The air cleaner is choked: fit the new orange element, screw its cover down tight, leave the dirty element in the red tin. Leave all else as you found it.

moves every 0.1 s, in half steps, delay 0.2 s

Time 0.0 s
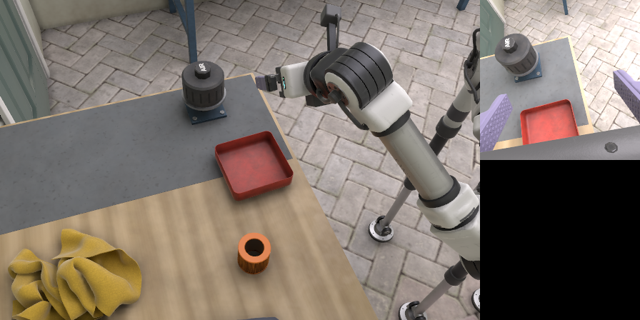C554 R520638397476566571595500531110e597657325

hold
R492506507494502501500
R480516518487504501500
R462526533477508501500
R450534542469512500500
R445540547465514501500
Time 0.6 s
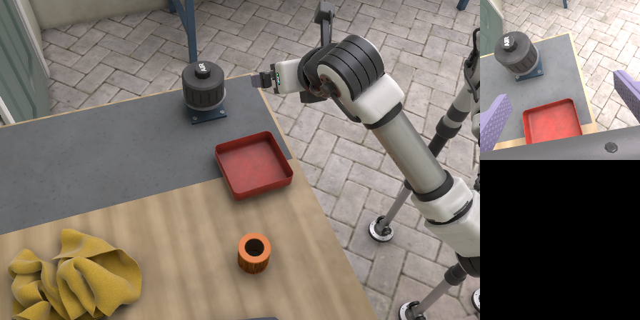C554 R517640400477570568596503529110e595655325

R445542547465514501500
R445540547466514499500
R442538549464514498500
R442540549464516498500
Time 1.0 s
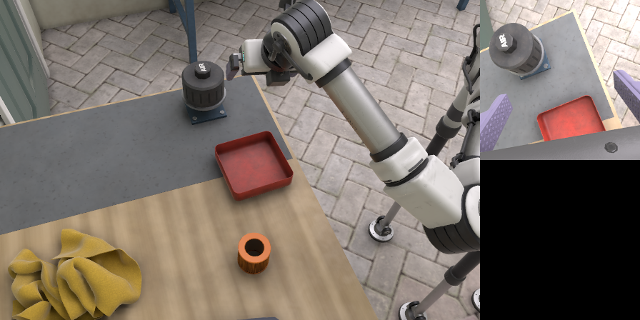C554 R506648409484585550598508518110e581645331

R445540547466516497500
R445538547466518495500
R445538547466518495500
R445536547467516493500
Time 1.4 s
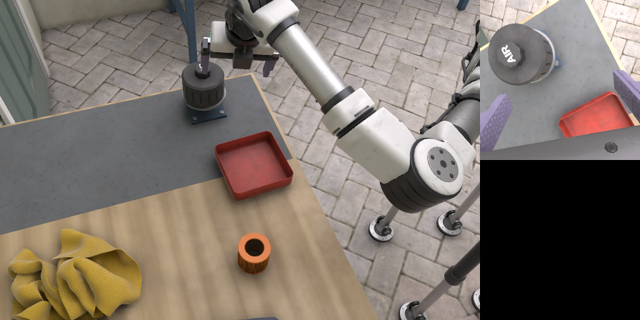C554 R495657419491595529600508504110e564634342

R445536545469516493500
R455530537475514494500
R467522528480510496500
R480512516488506497500
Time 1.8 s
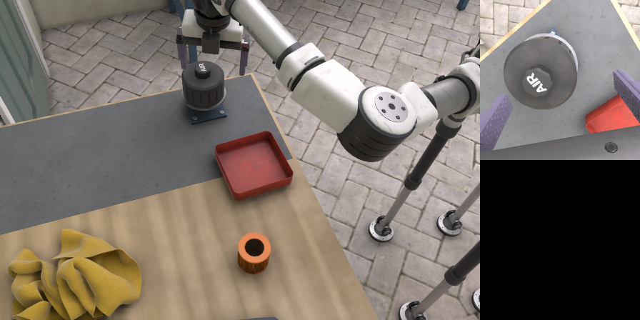C554 R483664429498600507599503490110e549627360

hold
hold
hold
R498502500500502500500
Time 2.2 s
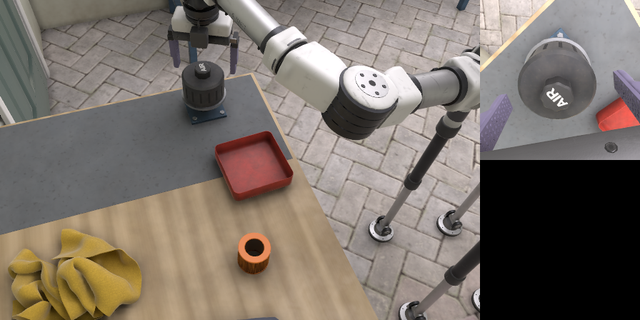C554 R480666432500600500599500486110e543626369

R495516497500510500500
R491532492500518500500
R491546492500526500500
R495552497500530500491
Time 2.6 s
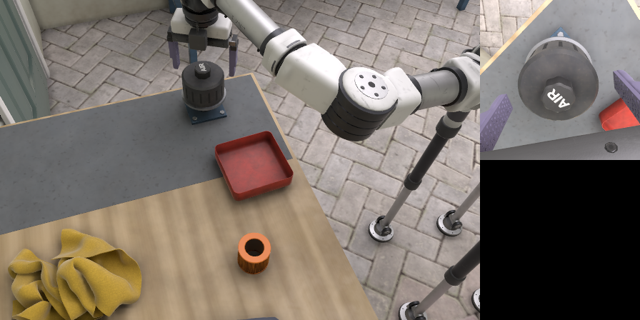C554 R479669431500600500598500482110e543626369

R498548500500526500500
R500534500500518500500
R502518500500510500500
hold
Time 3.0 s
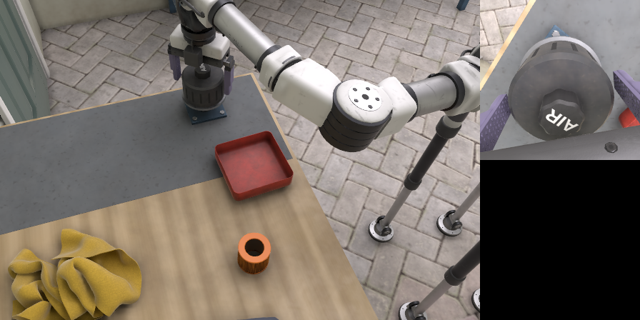C554 R478678430500600500593500464106e543632368

hold
R500500500500500500460
R500500500500500500460
R498500500502500500490
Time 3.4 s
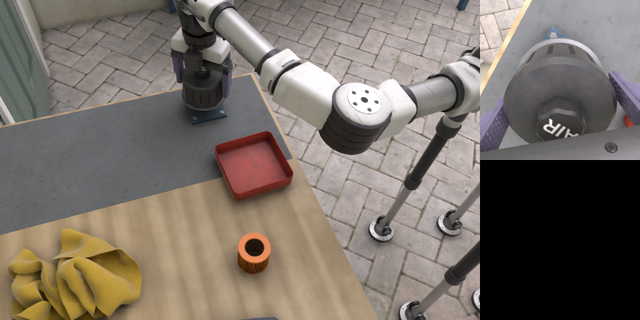C554 R478680430500600500592500461094e543633368

R498500500502500500490
R498500500500500500490
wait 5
R498500500500454500500
R498500500500406500500
R498500500500382500500
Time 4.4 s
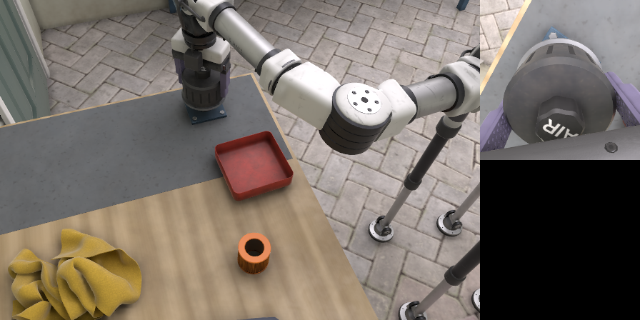C554 R479680430500600500592500461091e543633368

R498500500500380500500e500498500
R498500500500382500500
R498500500500382500500
R496500499500382500500
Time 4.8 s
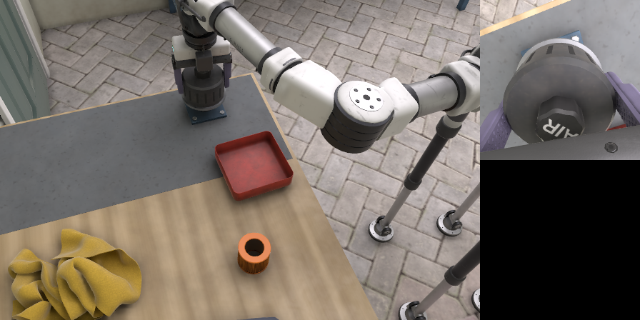C554 R479680430500600500595500532091e543632367

R496500499500382500500
R496500499500382500500
R496500499500380498500
R496500499500380498500
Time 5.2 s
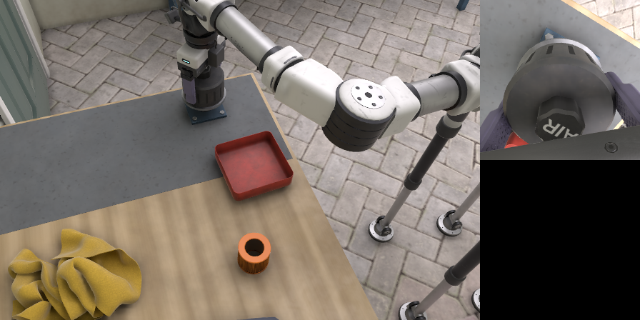C554 R479680431500600500530500595091e544629367

R496500499500382498500e499494504
R497500497500382498500
R497500497500382498500
R497500497500382498500
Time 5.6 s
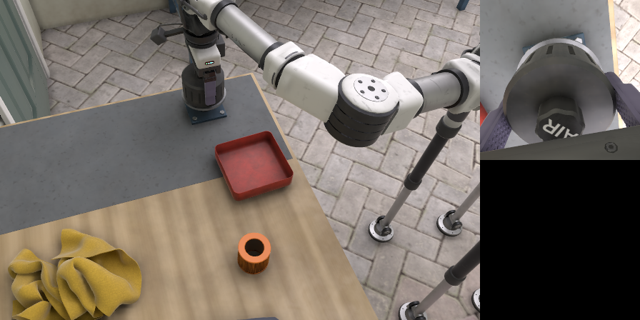C554 R479680431499600500458500591091e544628367

R497500497500382498500
R498500498500380498500
R498500498500388498512e502492500
R498500498500428498500
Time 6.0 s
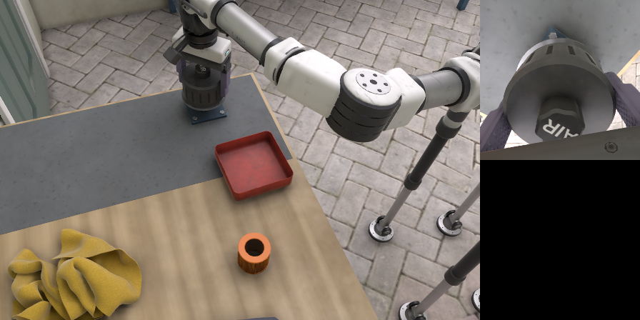C554 R479680431499600500405499530091e544625368

hold
R498500498502494498500
hold
hold
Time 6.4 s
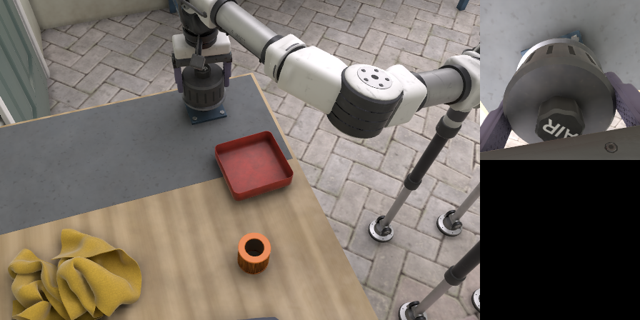C554 R478680431499600499402499478091e544623368

R502500500500508500500
R500500500500546500500
R500500500500588500500
R500500500500612500500
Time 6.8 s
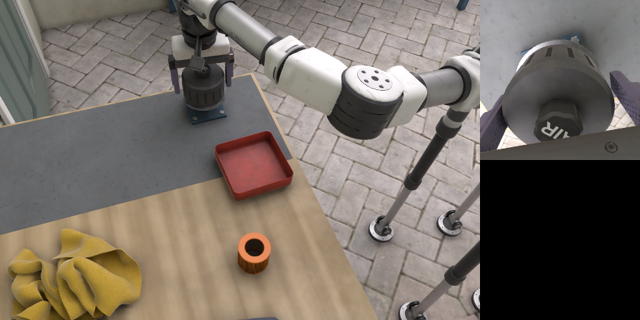C554 R478679430500600500402500479103e545624368

R500500500500616500500
R500500500500616500500
R500500500500616500500
R500500500500618502500
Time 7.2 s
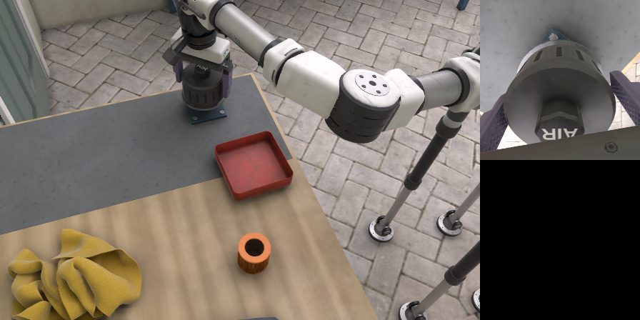C554 R478679430500600500412500548103e544626368

R500500500500618502500
R500500500500616500500
R500500500500616500500
R500500500502616500500
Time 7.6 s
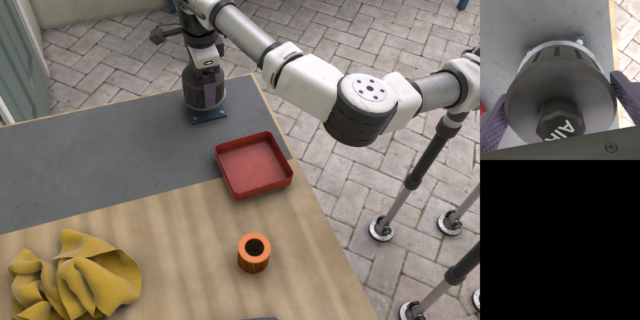C554 R478679430500600500478500597103e544628368

R500500500500616500500
R500500500500616500500
R500500500500618500500e498516500
R500500498500618500500
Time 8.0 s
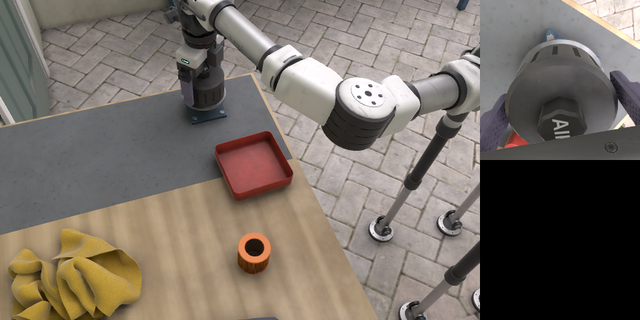C554 R478679430500600500557500582103e543630368

R500500500500616500500
R500500500500616500500
R500500500500616500500
R500500500500616500500
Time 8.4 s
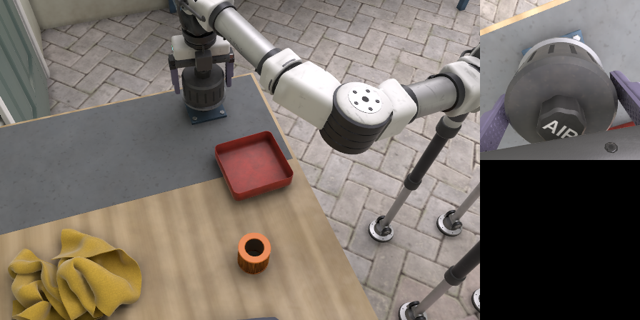C554 R478679430500600500599500512103e543632368

R500500500500616500500
R500500500502616500500
R500500500502616500500
R500500500500618500500
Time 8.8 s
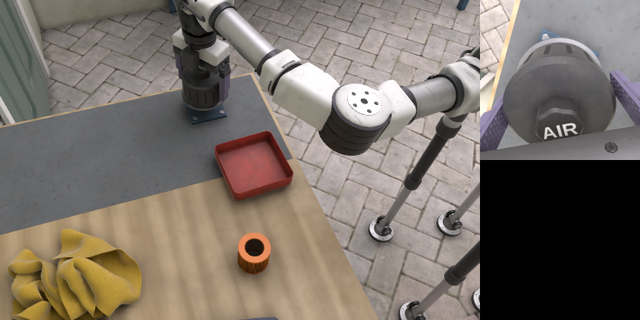C554 R478679430500600500576500435103e543633368

R500500500500610502500
R500500500500570500500
R500500500500526500500
R500500500500504500500
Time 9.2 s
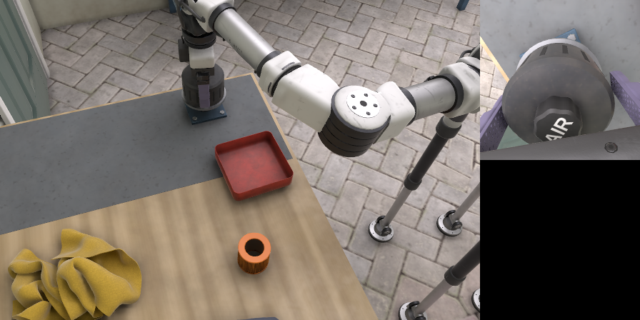C554 R478679430500600500503500400103e543634368

R500500500500500500460
R500500500500500500460
R500500500500500500460
hold
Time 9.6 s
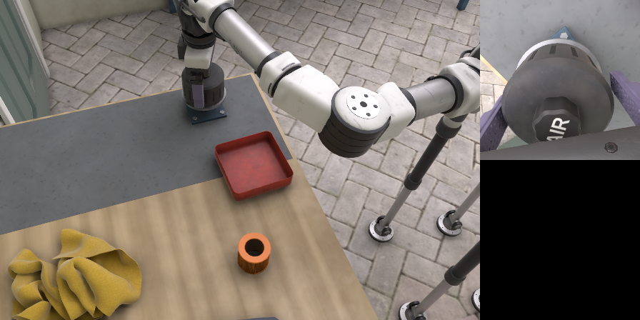C554 R478679430500600500491500400103e543634367

R498500498498498500460
R498500498498498500490
R498500498500500500490
R498500498500500500490
hold
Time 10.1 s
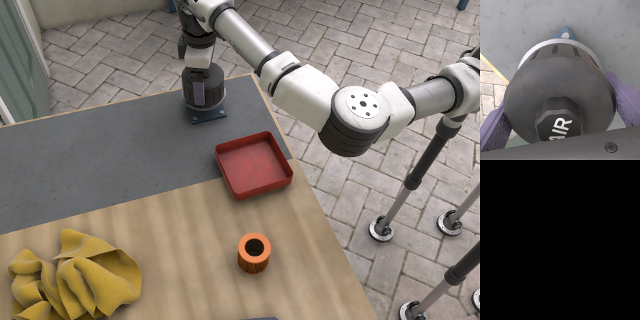C554 R478679431500600501491501400091e543634368

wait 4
R498500498498454500500
R498500498498406500500e500502500
R498500498498384500500
R498500498498382500500
R498500498498382498500
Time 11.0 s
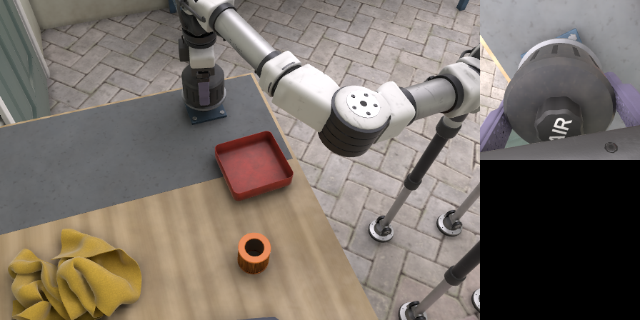C554 R478679431500600501522501402091e543634368

R498500498498382498500
R498500498500382498500
R498500498500382498500
R498500500500382498500
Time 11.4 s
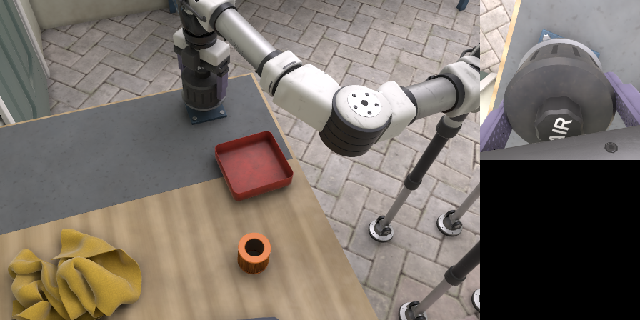C554 R479679431499600500587501451091e543633367

R498500500500382498500
R498500500500380498500
R498500500500380498500
R498500500502382498500e500498502
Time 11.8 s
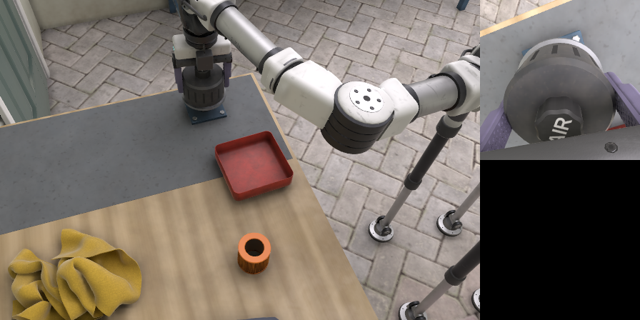C554 R479679430499600500595501532091e543631367

R498500500502382498500
R498500500502382498500
R498500500502382498500
R496500499502382498500
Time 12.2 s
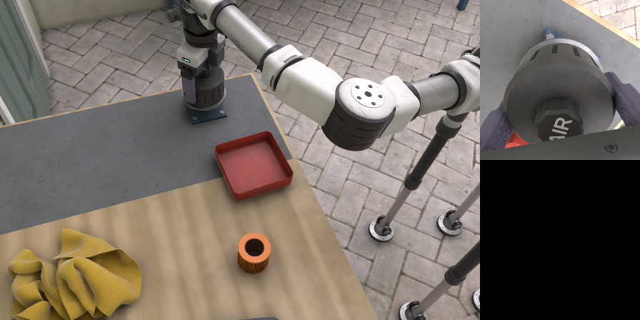C554 R479679430499600499540501592091e543630368

R496500499502382498500
R496500499502382500500
R496500499502382500500e500496500
R496500499502382500500
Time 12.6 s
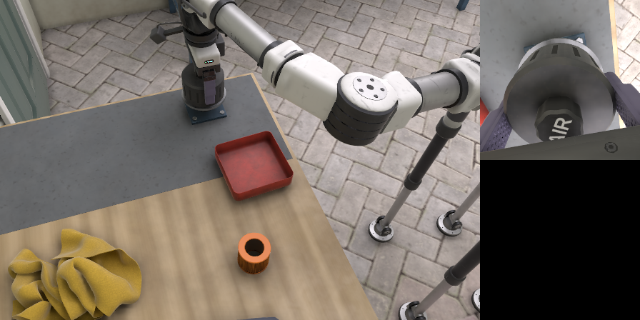C554 R479679431500600499458501591091e544627368

R497500497502380500500
R498500498502380500500
R498500498502390500512
R498500498502428500500
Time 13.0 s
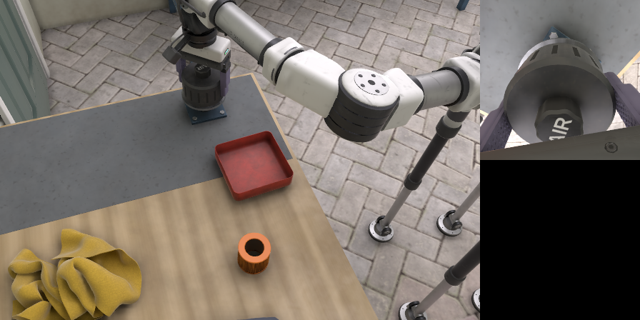C554 R479679431501600499405501530091e544625368

hold
hold
hold
R500500502500500500500
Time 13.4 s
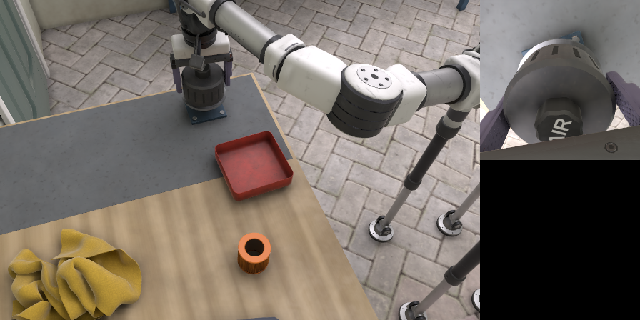C554 R478679430500600500403500478103e544623368

R500500502500508500500
R500500500500546502500
R500500500500588502500
R500500500500612500500
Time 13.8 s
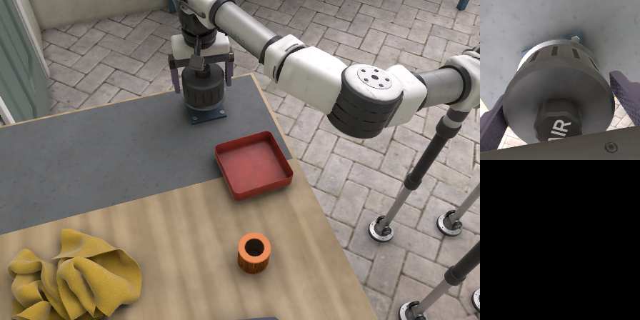C554 R478679430500600500402500483103e544624368

R500500500500616500500
R500500500500616500500
R500500500500616500500
R500500500500616500500
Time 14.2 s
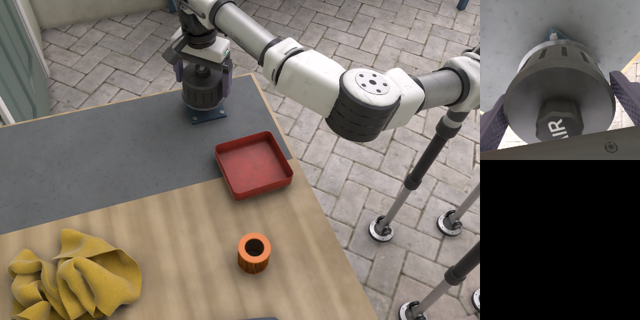C554 R478679430500600500413500549103e544626368

R500500500502618500500e496518499
R500500500502618500500
R498502500500616502500
R500500500500616502500
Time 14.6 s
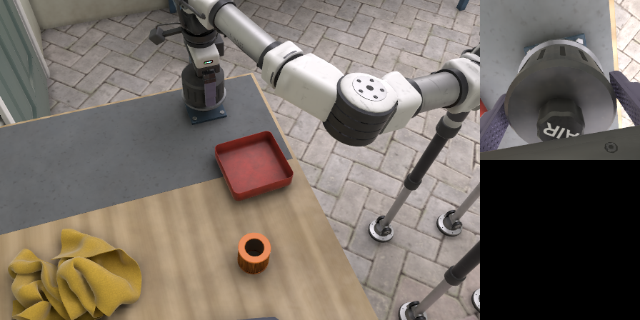C554 R479679430500600500478500597103e544628368

R500500500500616500500
R500500498500616500500
R500500500500616500500
R500500500500616500500
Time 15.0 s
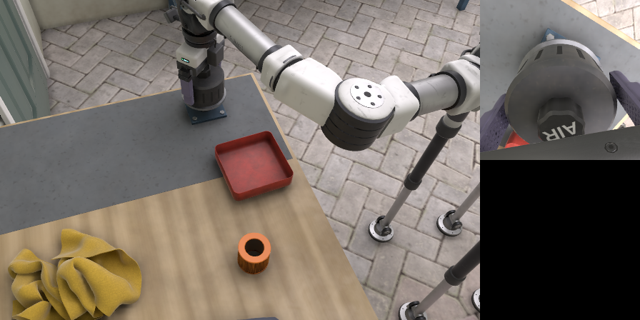C554 R478679430500600500557500582103e543630368

R500500500500616500500
R500500500500618500500
R500500500500618500500
R500500500500616500500
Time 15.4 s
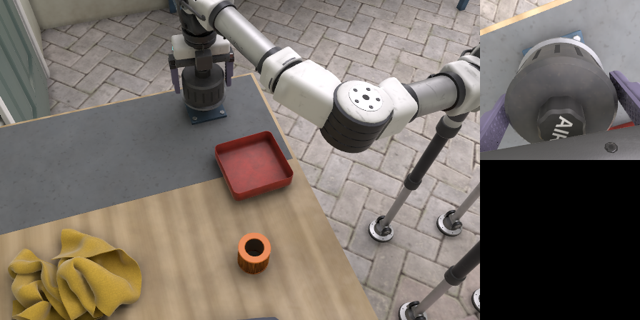C554 R478679430500600500599500513103e543632368

R500500500500616500500
R500500500500616500500e498512502
R500500500500616500500
R500500500500616500500
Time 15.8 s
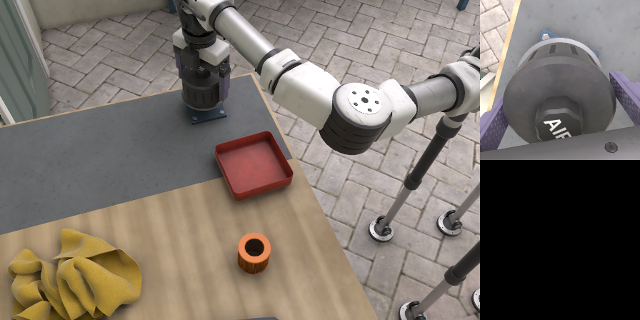C554 R478679430500600500575500434103e543633368

R500500500500610500500
R500500500500570500500
R500500500500528500500
hold
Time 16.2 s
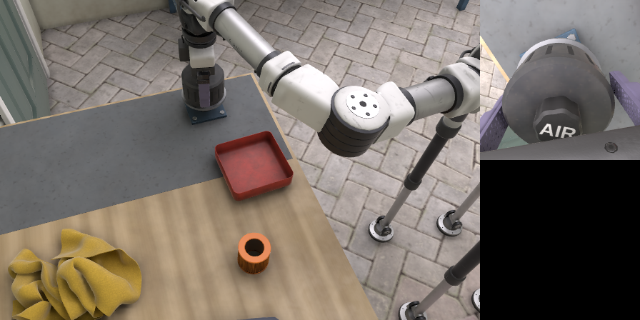C554 R478679430500600500503500400103e543635368

R500500500500500500460
R500500500500498500460
R500500500500498500460
hold
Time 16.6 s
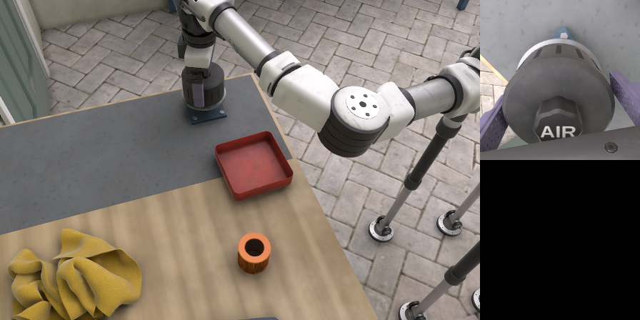C554 R478679430500600500491500400103e543635368

R498500498500500500460
R498500498500500500490
R498500498500500500490
R498500498500500500490
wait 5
R498500498500454500500
R498500498500406500500
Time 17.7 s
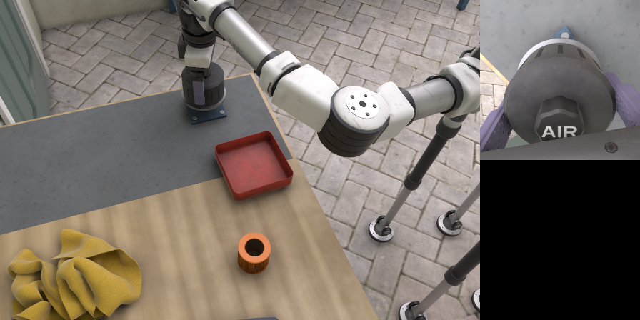C554 R478679431500600500491500400090e543635368

R498500498500384500500
R498500498500382500500
R498500498500382500500e500498500
R498500498500382498500
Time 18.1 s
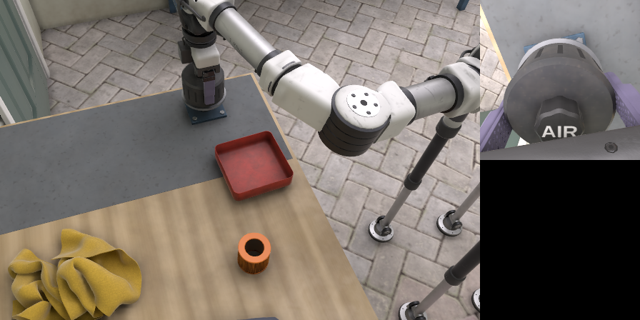C554 R478679431500600500542500409090e543634368

R498500498500382498500
R498500500500382498500
R498500500500382498500
R498500500500382498500
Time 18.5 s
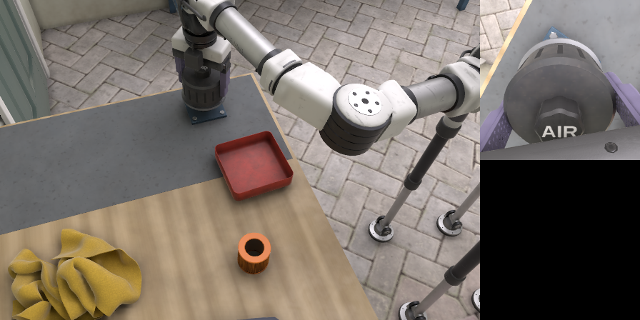C554 R479679430499600500595501470090e543633367

R498500500500380498500e500498502
R498500500500380498500
R498500500500382498500
R498500500502382498500
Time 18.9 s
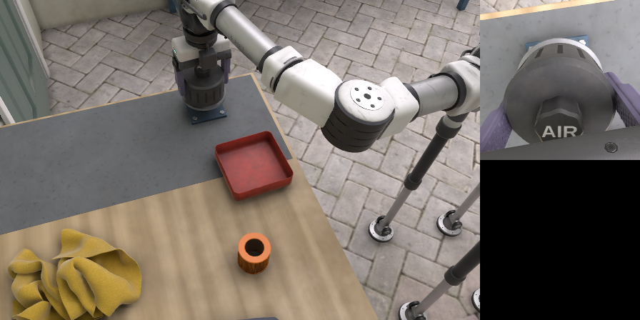C554 R479679430499600499586501551090e543631368

R496500499502382498500
R496500499502382498500
R496500499502382498500
R496500499502382500500e500496500
